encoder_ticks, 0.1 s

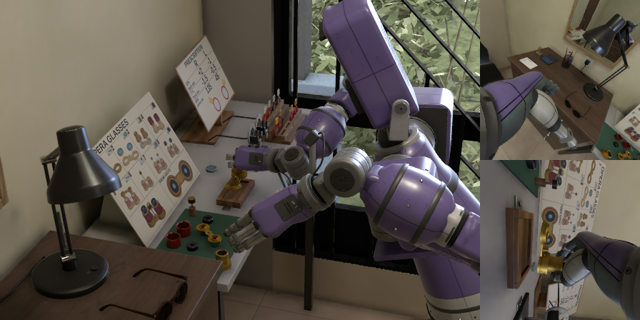R joints 114 66 -122 122 -14 -79 54, 543 -360 88, 48 -77 -42, 88 42 23, 13, tips 19 33 124, 25 66 126, 6 57 123, -10 43 56. L joints 102 138 -38 134 122 -61 81, 296 363 382, 48 -57 -67, -62 -76 20, 96, tips 15 12 123, 21 -106 124, 4 -106 125, -13 -107 122. Torso joints 418. Base. Camera -33 1544 1169, 25 -84 -48, -96 -28 -2
3346,2796,657,3434,1884,1147,2659,13,19,33,124,25,66,126,6,57,123,-10,43,56,3208,3614,1615,3571,3431,1354,2965,96,15,12,123,21,-106,124,4,-106,125,-13,-107,122,418,0,0,2048

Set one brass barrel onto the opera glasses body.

3337,2786,657,3429,1878,1130,2666,0,19,51,118,23,52,122,6,55,123,-10,42,56,3208,3614,1614,3570,3430,1354,2964,96,15,12,123,21,-106,124,4,-106,125,-13,-107,122,418,0,0,2048
